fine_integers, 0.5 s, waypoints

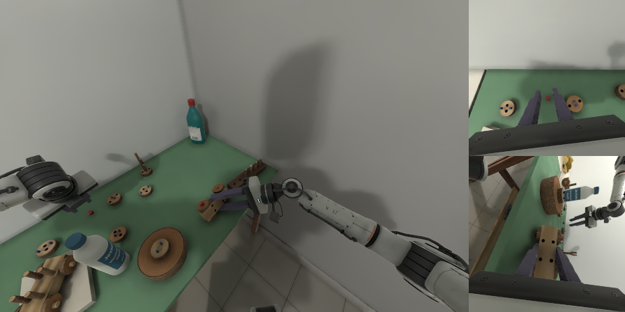R 450 24 763, 13 92 -37, 27 33 91, 43. L 476 482 785, 31 45 -84, 82 -57 0, 31. Base. Head -6 43. Camera 152 -8 1262, 73 -7 -68, -10 -100 0
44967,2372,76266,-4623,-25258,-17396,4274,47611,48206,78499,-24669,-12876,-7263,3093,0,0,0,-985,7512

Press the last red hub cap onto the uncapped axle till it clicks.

44970,2419,76169,-4612,-25317,-17345,3266,47556,48204,76859,-24684,-12858,-7265,3093,2,11,3,-990,7511
